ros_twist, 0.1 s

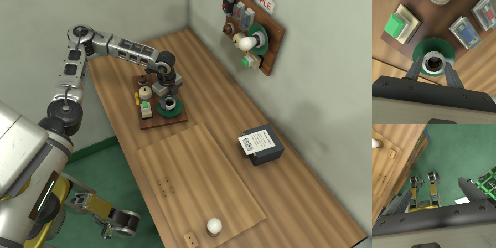R 352 -196 331, 0 0 -100, 0 -100 0, 110. L 269 519 77, 0 0 -100, 57 82 0, 51. Base. Camera 499 -152 933, -13 55 -82, 98 22 -1

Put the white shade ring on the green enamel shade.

right_twist: {linear: {x: 0.000, y: 0.000, z: 0.000}, angular: {x: 0.00, y: 0.00, z: 0.00}}
right_gripper: {position: 0.110}
left_twist: {linear: {x: 0.000, y: 0.000, z: -0.016}, angular: {x: 0.00, y: 0.00, z: 0.00}}
left_gripper: {position: 0.046}
cmd_vel: {linear: {x: 0.000, y: 0.000}, angular: {z: 0.00}}
